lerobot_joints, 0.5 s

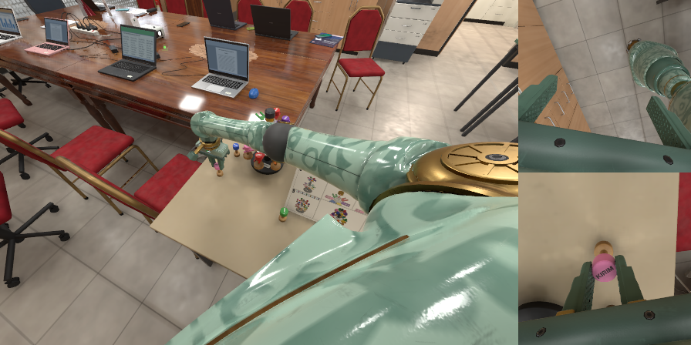R joints 65 10 -63 36 83 -92 109, 594 -195 841, 1 -1 -100, 86 50 0, 26. L joints 121 2 56 113 1 135 1, 170 502 1313, 0 0 -100, 0 -100 0, 110. Torso joints 393. Base. Head -37 53. Camera 108 -44 1422, 49 -36 -79, -60 -80 0
{"right_j1.pos": 64.6, "right_j2.pos": 10.4, "right_j3.pos": -63.1, "right_j4.pos": 35.5, "right_j5.pos": 83.2, "right_j6.pos": -92.2, "right_j7.pos": 109.2, "right_grip.pos": 24, "left_j1.pos": 120.6, "left_j2.pos": 1.9, "left_j3.pos": 56.0, "left_j4.pos": 113.2, "left_j5.pos": 1.4, "left_j6.pos": 134.8, "left_j7.pos": 1.0, "left_grip.pos": 100, "t1.pos": 392.8, "forward.pos": 0.0, "left.pos": 0.0, "turn_left.pos": 0.0, "pan.pos": -36.6, "tilt.pos": 52.6}

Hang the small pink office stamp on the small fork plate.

{"right_j1.pos": 65.9, "right_j2.pos": 15.9, "right_j3.pos": -61.2, "right_j4.pos": 47.4, "right_j5.pos": 88.2, "right_j6.pos": -102.9, "right_j7.pos": 116.6, "right_grip.pos": 15, "left_j1.pos": 120.6, "left_j2.pos": 1.9, "left_j3.pos": 56.0, "left_j4.pos": 113.2, "left_j5.pos": 1.4, "left_j6.pos": 134.8, "left_j7.pos": 1.0, "left_grip.pos": 100, "t1.pos": 392.8, "forward.pos": 0.0, "left.pos": 0.0, "turn_left.pos": 0.0, "pan.pos": -36.5, "tilt.pos": 52.6}
